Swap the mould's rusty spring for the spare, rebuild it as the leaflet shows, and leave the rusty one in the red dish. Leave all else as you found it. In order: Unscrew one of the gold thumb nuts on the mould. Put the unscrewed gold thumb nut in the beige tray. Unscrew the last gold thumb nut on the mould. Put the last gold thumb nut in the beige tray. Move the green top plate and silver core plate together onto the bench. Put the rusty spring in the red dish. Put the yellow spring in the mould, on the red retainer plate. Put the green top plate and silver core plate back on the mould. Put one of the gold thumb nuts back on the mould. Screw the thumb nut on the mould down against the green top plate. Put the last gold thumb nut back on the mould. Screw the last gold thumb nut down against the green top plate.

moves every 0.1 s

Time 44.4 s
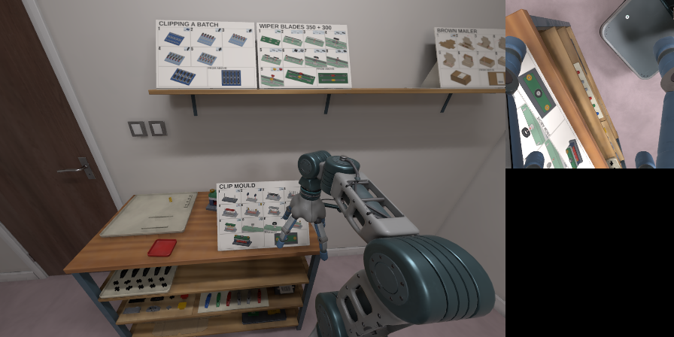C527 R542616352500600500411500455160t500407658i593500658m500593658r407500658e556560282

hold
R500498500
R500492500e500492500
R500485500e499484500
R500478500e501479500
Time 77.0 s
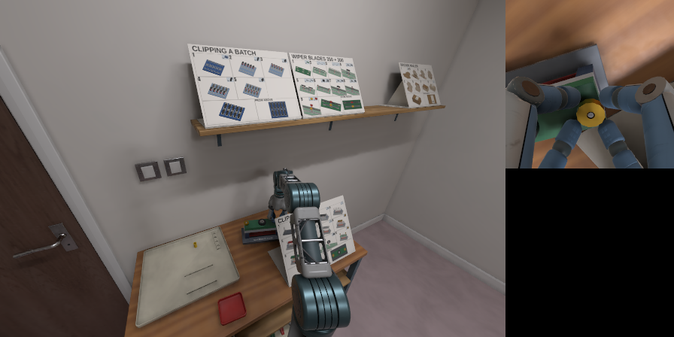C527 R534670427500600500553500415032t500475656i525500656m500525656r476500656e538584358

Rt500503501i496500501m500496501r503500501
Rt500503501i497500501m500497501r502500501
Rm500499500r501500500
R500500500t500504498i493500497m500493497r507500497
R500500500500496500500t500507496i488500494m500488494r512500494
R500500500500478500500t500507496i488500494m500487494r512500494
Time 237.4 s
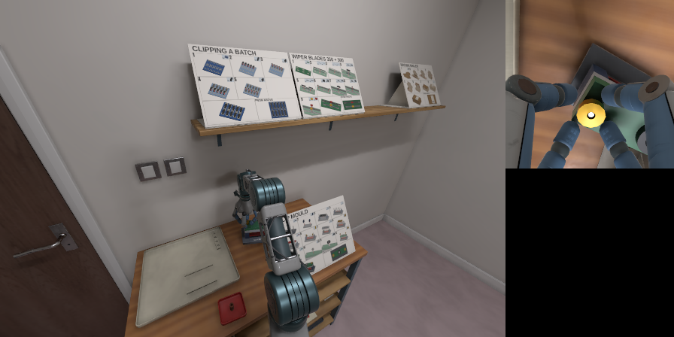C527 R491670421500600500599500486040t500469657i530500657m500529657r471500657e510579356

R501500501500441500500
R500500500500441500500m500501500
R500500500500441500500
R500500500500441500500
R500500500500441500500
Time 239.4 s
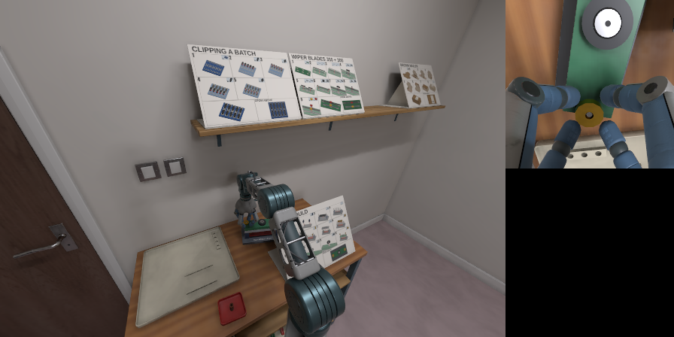C527 R490670421500600500465500406032t500475657i527500657m500526657r474500657e518586357

R500500500500458500500t500505500i496500500m500497500r504500500
R500500500501482500500t500504501i496500501m500497501r504500501
R500500500t500503501i497500501r503500501
R500500500500500500500t500499500i496500500m500496501r504500500
Rt500503499i497500499m500498499r504500499
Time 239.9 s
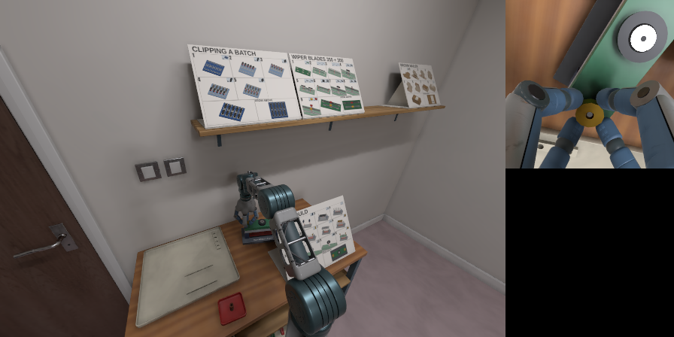C527 R491670421500600500492500400027t500477658i523500658m500523658r477500658e518586357

R500500500500501500500t500509496i490500495m500492495r510500495
R500500500500518500500t500511495i487500493m500488493r514500493e501502500
R500500500500541500500t500510496i487500494m500488494
R500499499500555500500t500510496i486500494m500487494r514500493
R500499499500560500500t500511495i485500493m500485493r516500492
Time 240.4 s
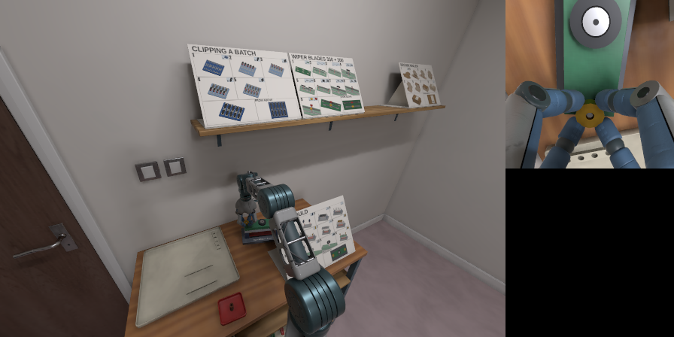C527 R491670421500600500436500423023t500479657i521500657m500522656r479500657e518586356

R500499499500560500500t500512494i483500491m500484492r518500491
R500499499500560500500
R500499500499560500500i483500492e499500501
R499499500499559500500
R499499500500559500500
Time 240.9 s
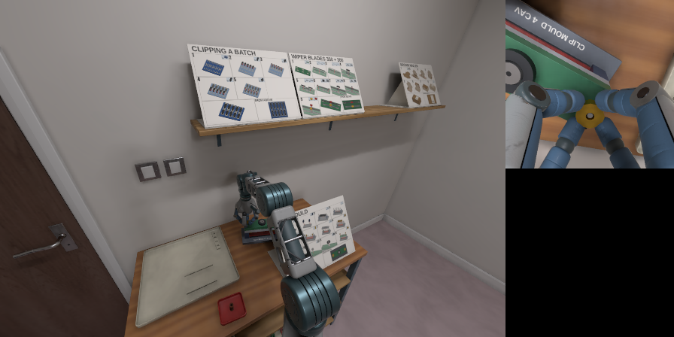C527 R490670421500600500403500523023t500479657i521500657m500521656r479500657e516584357

R499499500500560500500
R500499500500560500500
R500499500500559500500
R500499500500559500500
R500499500500560500500e499498500
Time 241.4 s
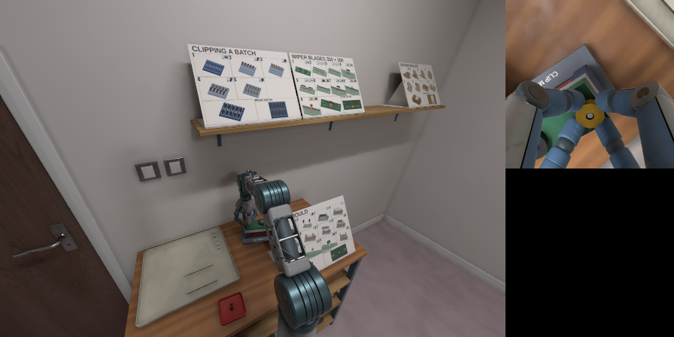C527 R491670421500600500477500597023t500479657i521500657m500521656r479500657e514582357

R500499500500560500500
R500499500500559500500
R500499500500559500500
R500499500501560500500
R500499500501560500500
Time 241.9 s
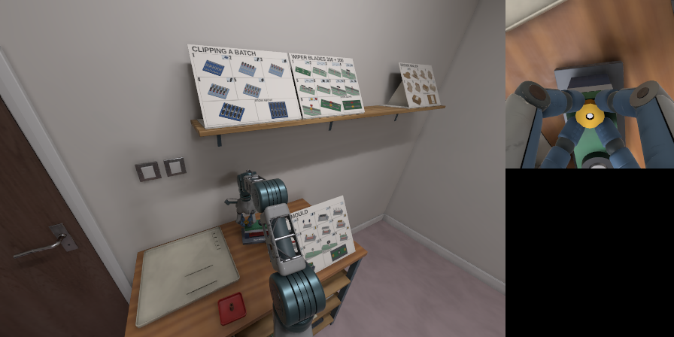C527 R491671421500600500577500564023t500479657i521500657m500521656r479500657e512580357

R500499500500560500500e497498499
R500499500500559500500
R500499500500559500500
R500499500500560500500
R500499500500560500500
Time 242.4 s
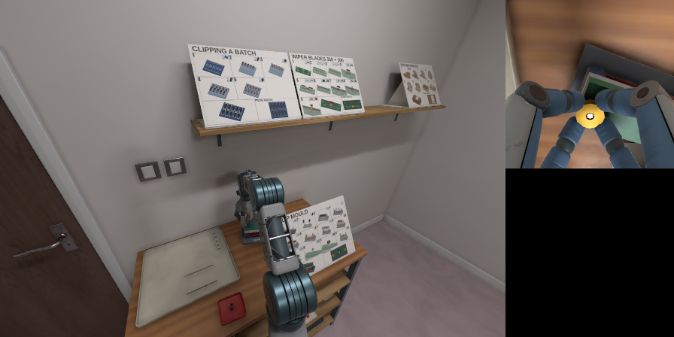C527 R491670421500600500592500460023t500480657i521500657m500521656r479500657e510579356

R500499500500560499500e496499499
R500499499500559499500t500510496i485500492m500485493r516500492
R500499499500540500500t500504498i493500497m500493497r507500497
R500499499500514500500t500499500i501500500m500501500r499500500
R500499500500483500500t500498500i502500500m500503500r497500500
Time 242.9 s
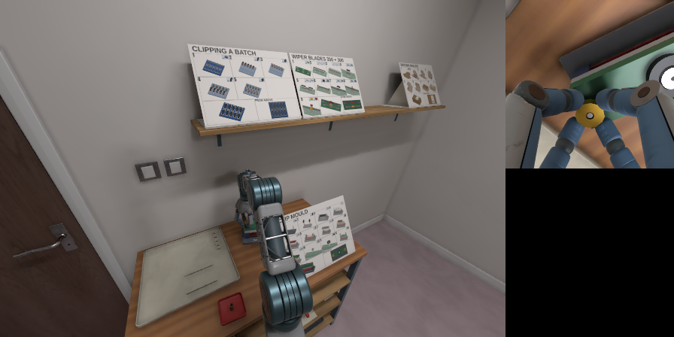C527 R491670421500600500549500413026t500478657i523500657m500523657r478500658e508578356

R500500500500457500500t500496500i504500500m500505500r496500500
R500500500500444500500t500493500i507500500m500507500r493500500
R500500500500441500500t500493500i507500500m500507500r493500500
R500500500500441500500t500496500i504500500m500503501r496500500
R500500500500441500500
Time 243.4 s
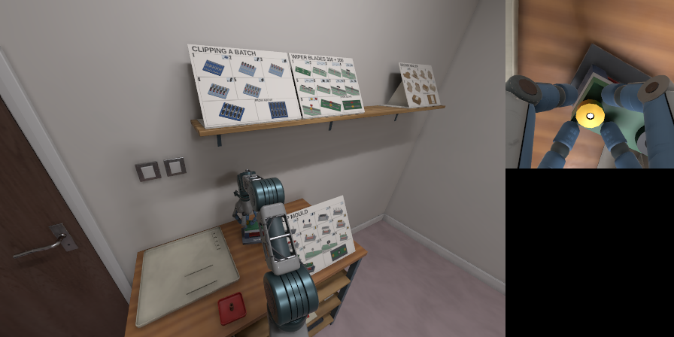C527 R491670421500600500600500497041t500470657i530500657m500530657r470500657e510579356

R500500500500441500500e508504501
R500500499500441500500
R501500500500441500500
R500500500499441500500
R499500500499441500500
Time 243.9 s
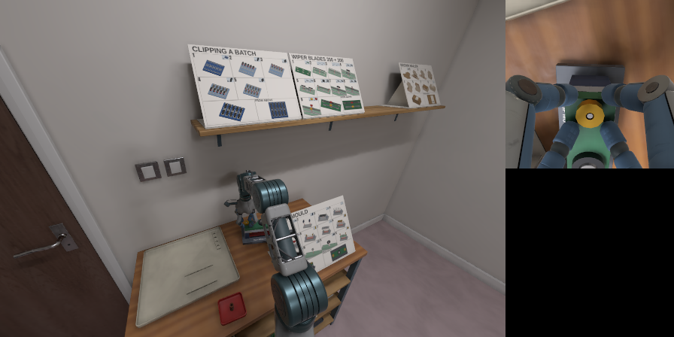C527 R491670421500600500549500587041t500470657i530500657m500530658r470500657e513581357

R500500500500441500500
R500500500500441500500
R500500500500441500500
R500500500500441500500e506505500
R500500500500441500500
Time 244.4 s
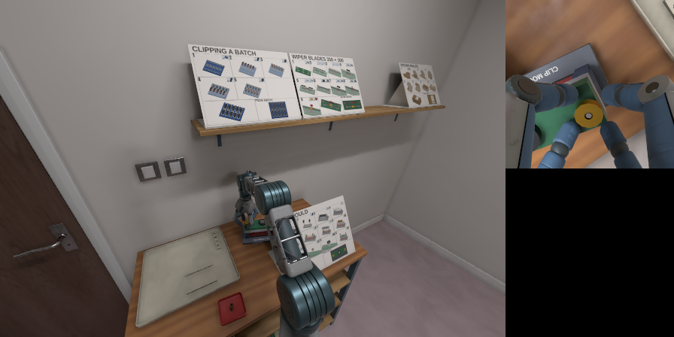C527 R491671421500600500444500583041t500470657i530500657m500530658r470500657e515582357

R501500500499441500500
R500500500499441500500
R499500500500441500500
R500500500500441500500
R500500500500441500500
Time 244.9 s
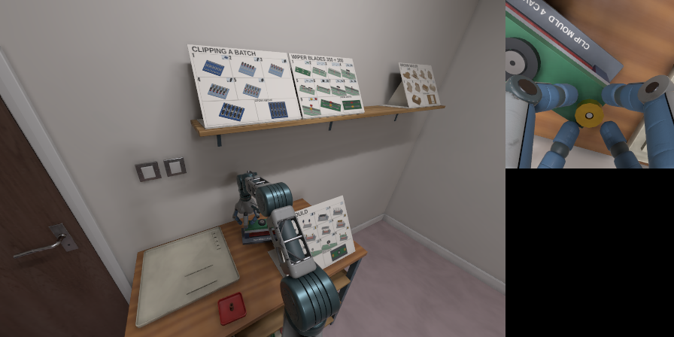C527 R490671421500600500401500488041t500470657i530500657m500530658r470500657e516584357

R500500500500441500500e504505499
R500499499500441500500
R501500499500441500500t500502500i498500500m500497500r502500500
R500500500500441500500t500511500i489500500m500495500r510500500
R499500500500442500500t500510500m500495500r510500500
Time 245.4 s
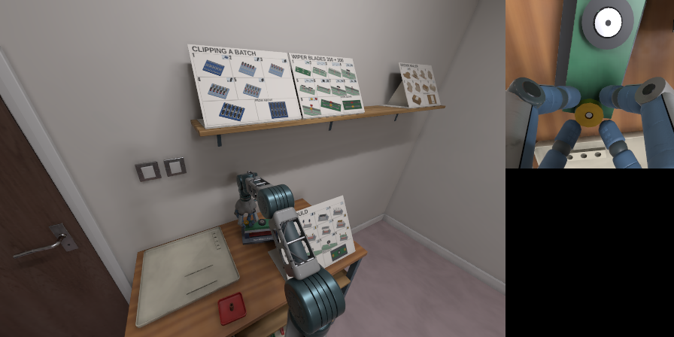C527 R491670421500600500465500406031t500476658i525500658m500527658r475500658e518586357

R500500500500459500500t500505500i495500500m500494500r505500500
R500500500500482500500t500499500m500494500
Rt500502499i497500499m500498499r503500499
Rt500508497i490500496m500493496r510500496
Rt500512495i483500492m500487493r517500492
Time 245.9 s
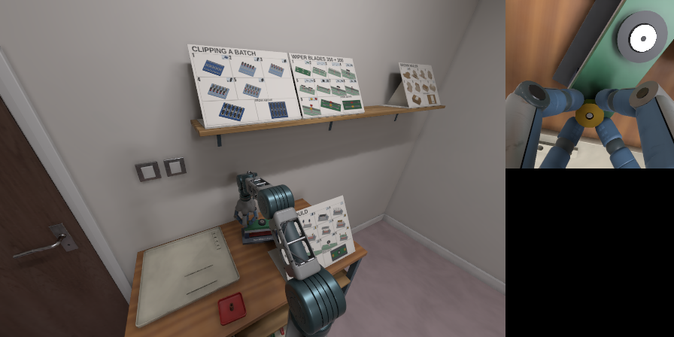C527 R491671421500600500491500400024t500479657i521500658m500522657r478500658e518587357

R500500500500517500500t500513493i480500490m500483491r520500490
R500499500500541501500t500513494m500484492e502500500
R500499500501556500500
R500499500500560500500t500512495
R500499500500560500500
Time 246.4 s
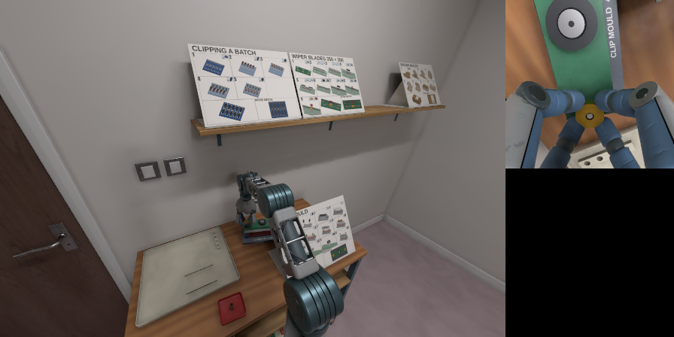C527 R491670421500600500420500440023t500479657i521500657m500521656r479500657e518585357

R499499500500559500500
R499499500500559500500e499498500
R500499500500560500500
R500499500500560500500
R500499500500560500500
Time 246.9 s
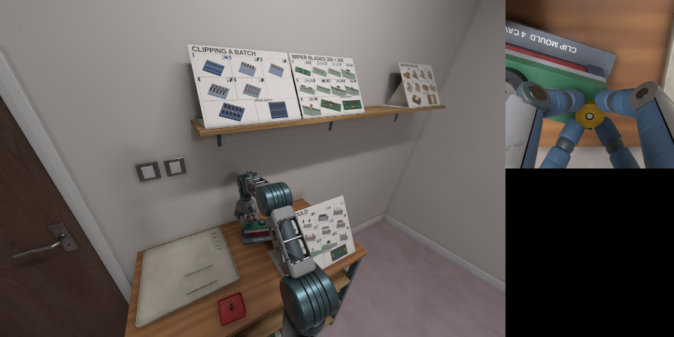C527 R491671421500600500410500544023t500479657i521500657m500521656r479500657e516584357

R500499500500559500500
R500499500500559500500
R500499500500560500500
R500499500500560500500e499499500
R500499500500560500500
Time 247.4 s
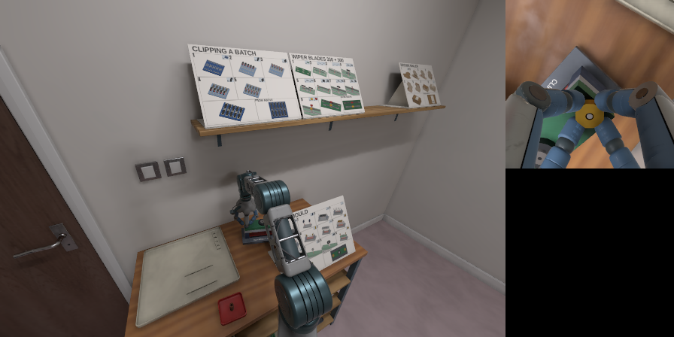C527 R491671421500600500499500600023t500479657i521500657m500521656r479500657e514582357

R500499500501559500500
R500500500501559500500m500486493
R500499500500560500500
R500499500500560501500
R500500500500560500500
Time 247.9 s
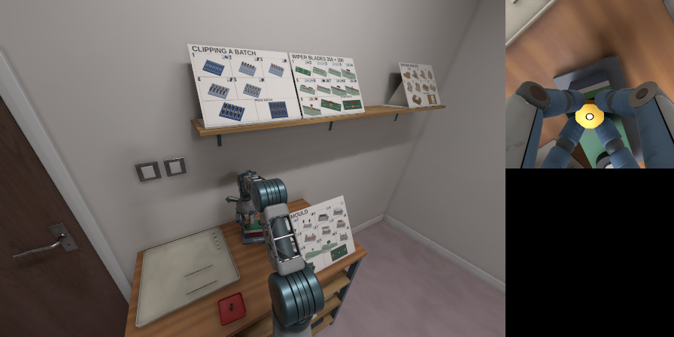C527 R491671421500600500589500545023t500479657i521500657m500521656r479500657e512580357

R500499500500559500500
R500499500500559500500e498498499
R500499500500560500500
R500499500500560500500
R500500500500559499500
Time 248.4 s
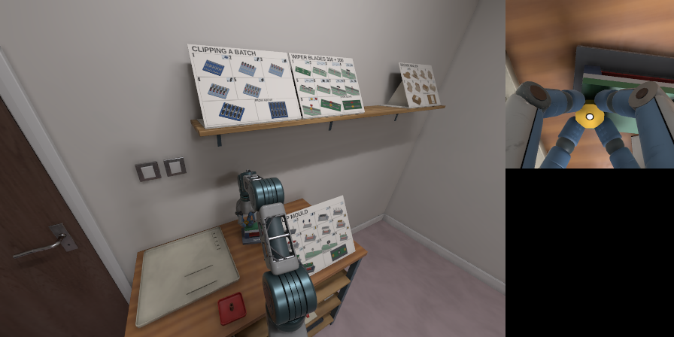C527 R491671421500600500580500441023t500480657i521500657m500521656r479500657e510579357

R500499499500558499500t500511495i483500492m500487494r517500492
R500499499500541500500t500505498i492500497m500494498r508500497
R500499499500514500500t500499500i501500500m500501500r499500500
R500500500500483500500t500497500i503500500m500503500r497500500
R500500500500458500500t500496500i504500500m500504500r496500500
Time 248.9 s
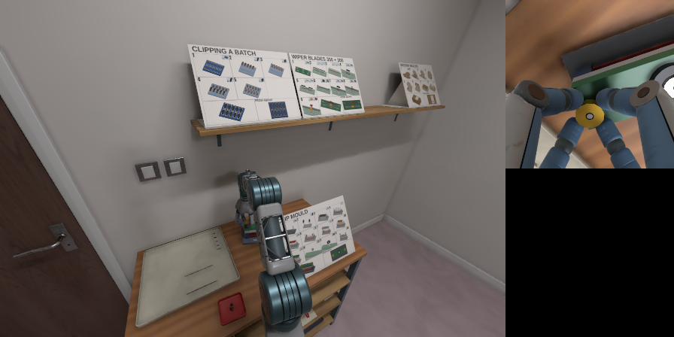C527 R491671421500600500562500421028t500477657i523500658m500524657r476500658e508578356

R500500500500444500500t500492500i508500500m500508500r492500500e508503501
R500500500500441500500i507500499m500508500
R501500500500441500500t500496500i504500500m500504501r496500500
R500500500500441500500
R499500500500441500500m500499500
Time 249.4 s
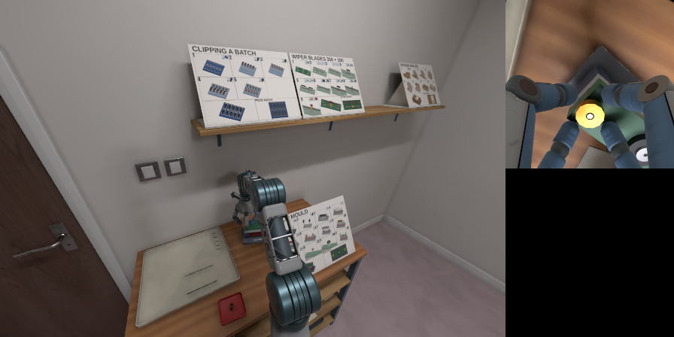C527 R491671421500600500598500518042t500470658i530500658m500531658r470500658e511580357

R500500500500441500500m500499500
R500500500500441500500
R500500500500441500500e507504500
R500500500500441500500
R501500500500441500500
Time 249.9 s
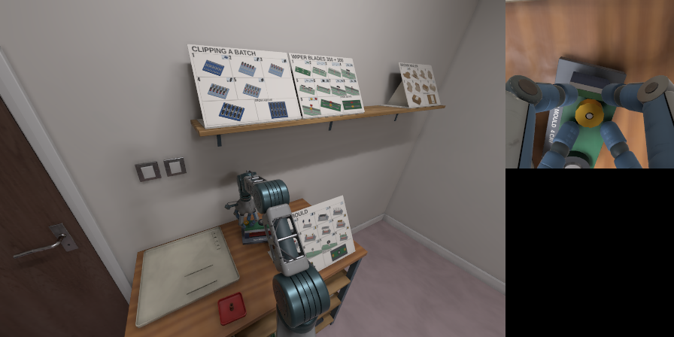C527 R490671421500600500529500596041t500470658i530500658m500530658r470500658e513581357

R500500500500441500500
R500500500500441500500
R500500500500441500500
R500500500500441500500
R500500500500441500500e505506501
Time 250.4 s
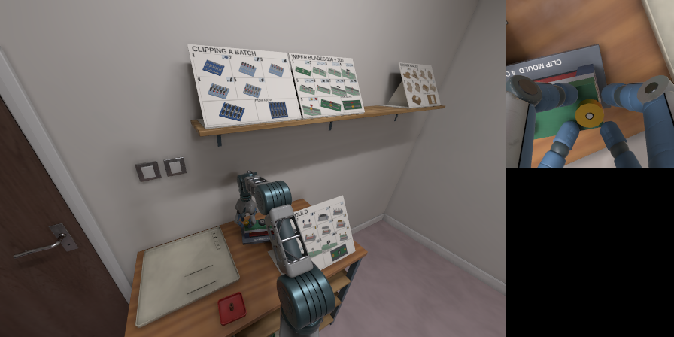C527 R491671421500600500436499577041t500470658i530500658m500530658r470500658e515582357

R500500500500441500500
R500500499500441499500
R499500500500441499500
R499500500500441500500
R501500500500441500500
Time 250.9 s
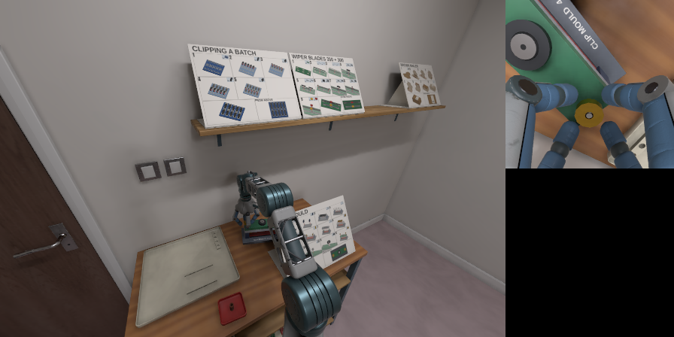C527 R491671421500600500406500467041t500470658i530500658m500530658r470500658e517585357

R501500500500441500500e504505499
R499500500500441500500t500503500i497500500m500497500r501500500
R500500500500441500500t500511500i494500500m500490500
R500500500500442500500t500508500m500495500
R500500500500459500500t500506500i494500500m500495500
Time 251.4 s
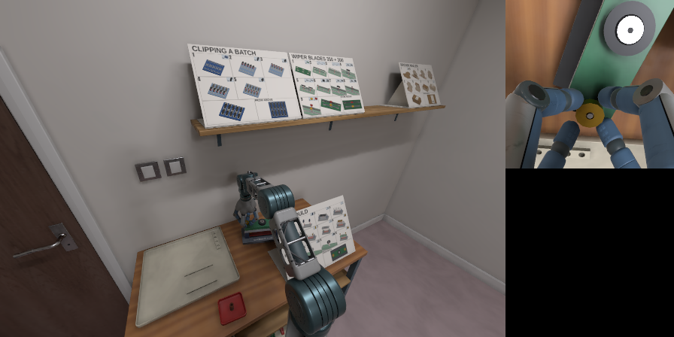C527 R491670421500600500475500403027t500478658i526500658m500524658r471500658e518586357

R500500500500482500500t500500499i494500500m500496500
Rt500503498i496500498m500495498r505500498
Rt500508496i491500495m500488494r512500495
Rt500511496i488500493m500486493r514500494
R499500500501517500500t500509496i490500495m500488494r510500496
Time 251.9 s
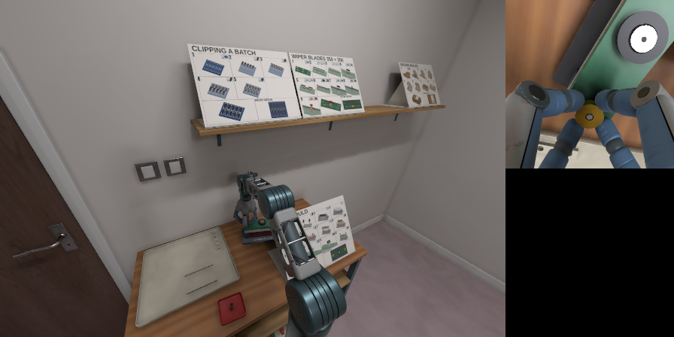C527 R491671421500600500488500401024t500479657i521500656m500522657r478500655e518587357

R499499499501541500500m500488494r507500497
R499499499500556500500t500509496i489500495m500486494r508500497e500499500
R499499500500560500500t500511496i487500494m500485493r510500496
R499499500500560500500t500512495i485500493m500483492r511500495
R499499500500559500500r512500495
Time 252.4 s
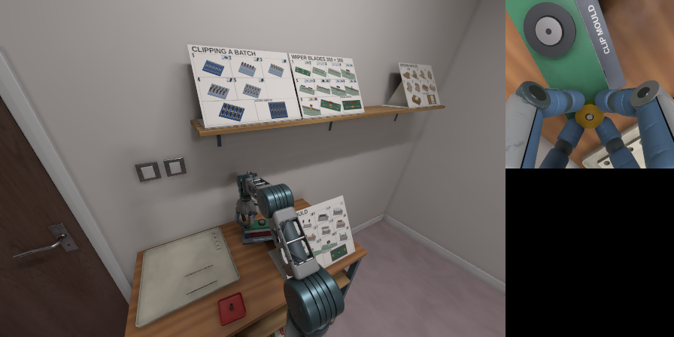C527 R491671421500600500414500449023t500479657i521500656m500521657r478500655e517586357

R499499500500559500500m500483491
R499499500500560500500r511500495
R499499500500560501500
R499499500500559501500e500498500
R499500500500559500500
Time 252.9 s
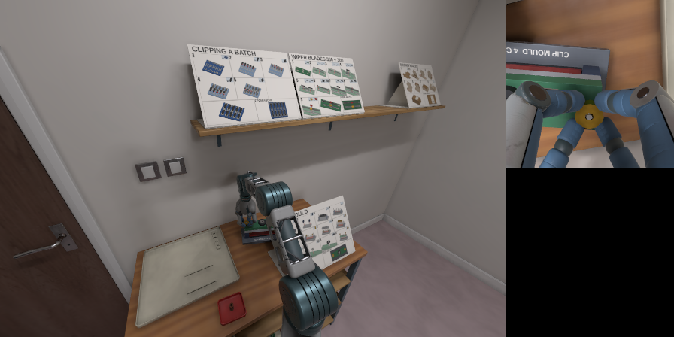C527 R490671421500600500422500563023t500479657i521500656m500521657r478500655e516583357

R500500500500560500500
R500500500500560500500
R500500500500560501500
R500500500500560500500
R500500500500559500500e498499500
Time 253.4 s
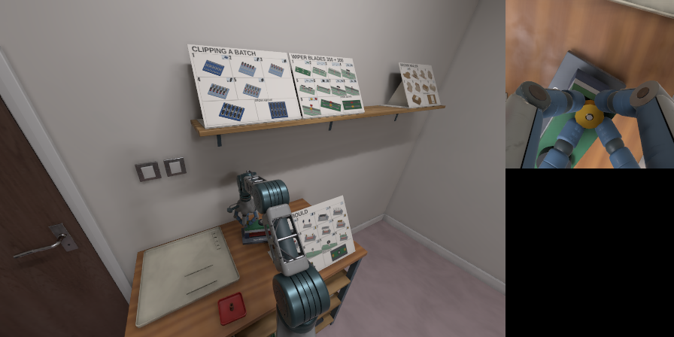C527 R490671421500600500521500598023t500480657i520500656m500522657r478500655e513582357

R500500500500559500500
R500500500501560500500
R500500500500560500500
R500500499500560500500
R500500499500560500500
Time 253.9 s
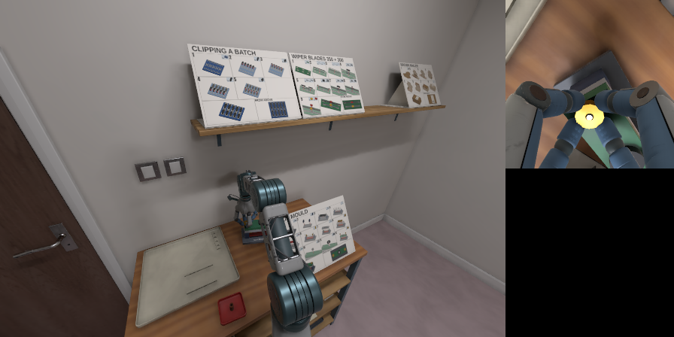C527 R490671421500600500597500525023t500480657i521500656m500521657r478500655e511580357

R500500499500560500500e498498499
R500500499500559500500
R500500499500559500500
R499500499500560500500i487499493r512499494
R499500499500559500500t500510495i488499494m501484493r511499495
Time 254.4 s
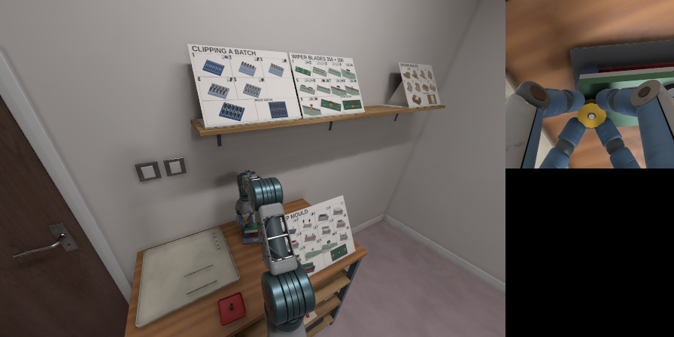C527 R490671421500600500574500433024t500479657i522500657m500522657r480500655e509579356

R501500500500541500500t500505498i493500497m500493497r503500499
R501500500500515500500t500499500i498500500m500500499r497500501
R501500499500484500500t500497500i501500500m500502500r495500501
R501500499500457500500t500495500i503500500m500504500r493500501
R500500500500444500500t500492500i506500499m500507500r490500501e508503501
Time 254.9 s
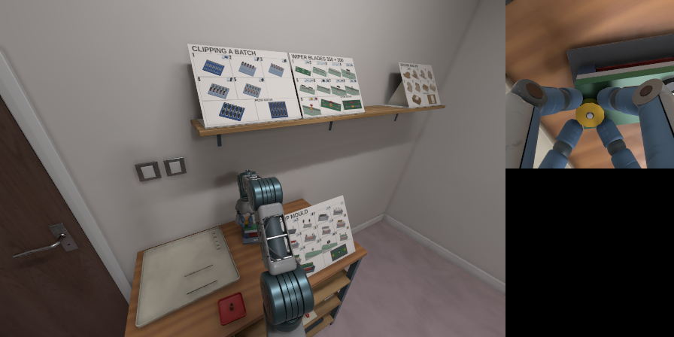C527 R490671421500600500577500436031t500475657i525500657m500525657r475500656e508578356

R499500500500441500500t500492500i506500500m500505500r493500501
R500500500500441500500t500495500r498500501
R500500500500441500500t500499500
R500500500500441500500r501500501
R500500500500441500500m500501501r500500501
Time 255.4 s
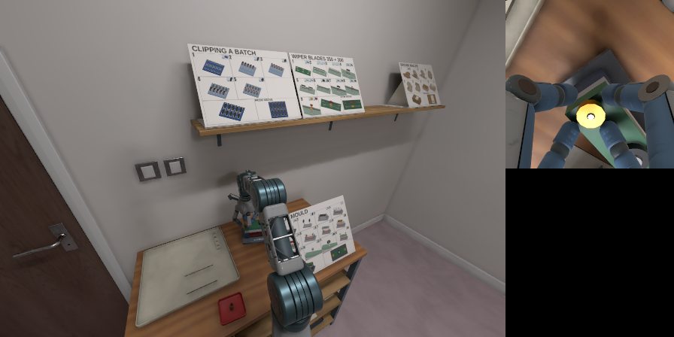C527 R490671421500600500592500539040t500470657i530500657m500529657r470500657e511580356

R500500500500441500500
R500500500500441500500
R501500501500441500500e507505501
R500500500500441500500
R500500500500441500500
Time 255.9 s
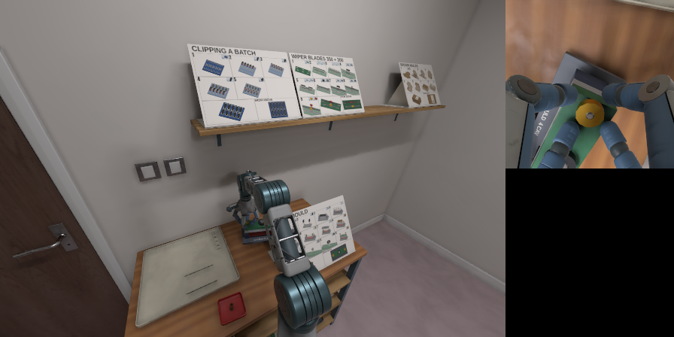C527 R490671421500600500507500600041t500470657i531500657m500530658r470500658e514581357

R499500500500441500500
R500500500500441500500
R501500500500441500500
R500500500500441500500
R499500500500441499500e503506501
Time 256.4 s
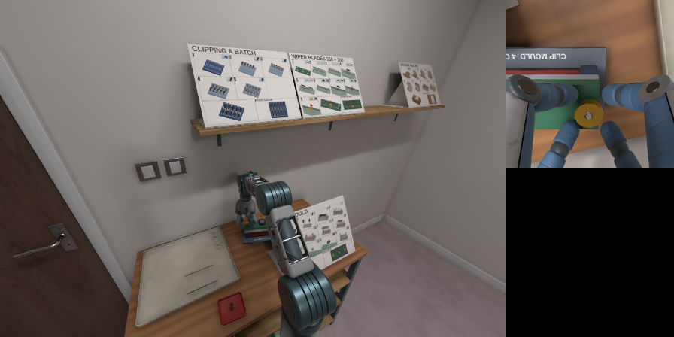C527 R490671421499600500414499551041t500470657i531500657m500530658r470500658e516583357

R500500500500441499500
R501500500500441500500
R500500500500441500500
R499500500500441500500
R500500500500441500500
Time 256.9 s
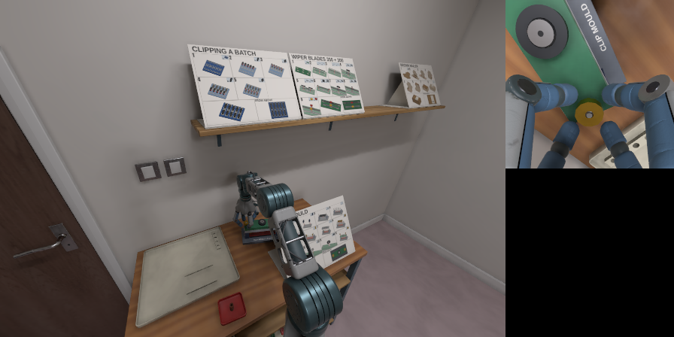C527 R490671421500600500415500447041t500470657i531500657m500530658r470500658e517585357

R500500500500441500500t500502500i498500500m500497500r503500500e503505499
R500500500500441500500t500511500i489500500m500494500r510500500
R500499500500442500500r505500500
R500499500501459500500t500505500i495500500m500494500r505500500
R500500500501482500500t500499500i501500500m500494500r504500500
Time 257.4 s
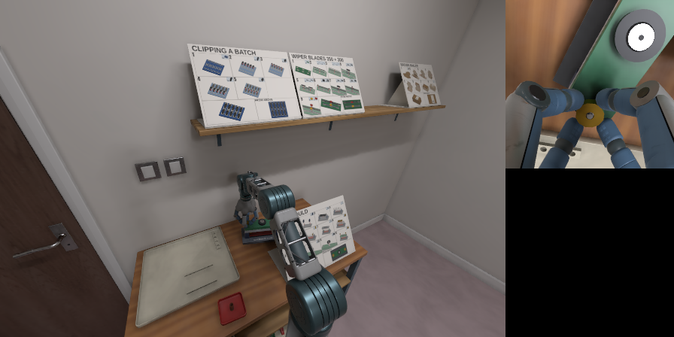C527 R491670421500600500490500401027t500478658i523500658m500524658r477500658e518587357

R499500499t500504499i495500498m500495498r506500498
Rt500509497i488500495m500490495r511500495
Rt500510496i485500494m500489494r512500494
R500500500499517500500
R500500500499540500500
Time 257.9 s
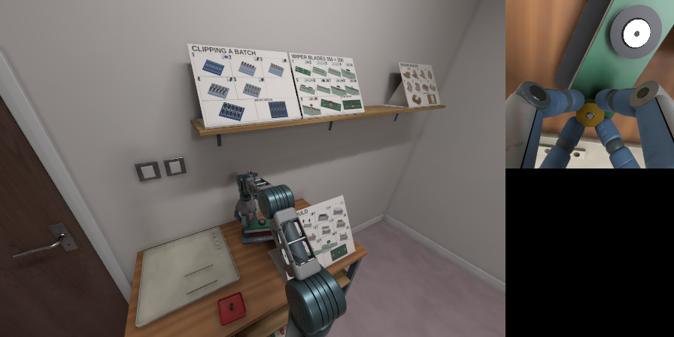C527 R491671421500600500474500404024t500479657i522500657m500522657r479500657e518586357

R500500499500554500500t500509495i486500493m500489494r512500494e500499500
R500499499500558500500t500511495i484499492m500487493r514499493
R500499499500558500500t500512494i482499491m501485492r516499492
R500499499500558500500i483499491r517499491
R500499499500558500500m501485493r516499492
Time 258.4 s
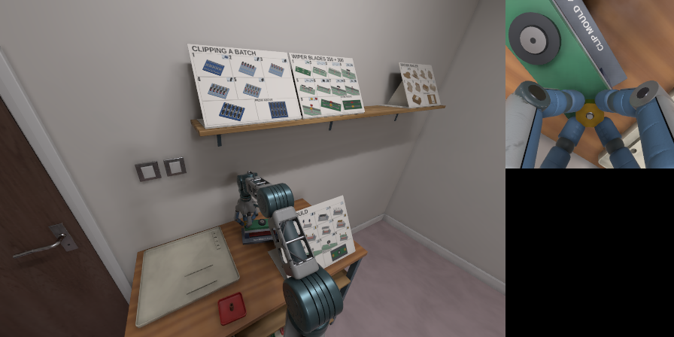C527 R491671421500600500403500476023t500479657i521500657m500521657r479500657e517585357

R500499500500558500500m501485493r516499492
R499499500500558500500
R499499500500558500500e499500500
R499499500500558500500
R500499500500558501500
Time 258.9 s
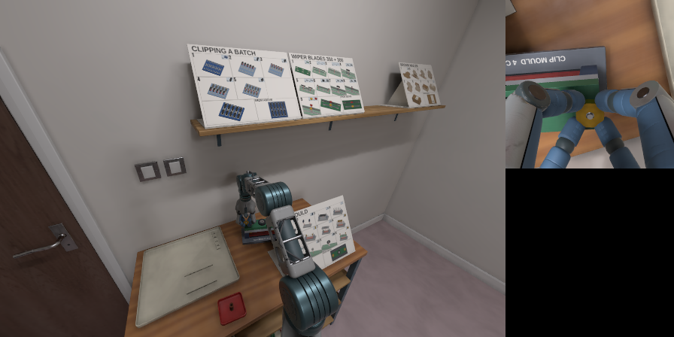C527 R490671421500600500433500574023t500479657i521500657m500521657r479500657e515584357

R500499500500558501500i483499492m501485493r516499492
R499499500500557500500i483499492m501485493r516499492
R499499500500552500500i483499492m501485493r516499492
R500499500500546500500i483499492m501485493r516499492
R500499500500542500500i483499492m501485493r516499492
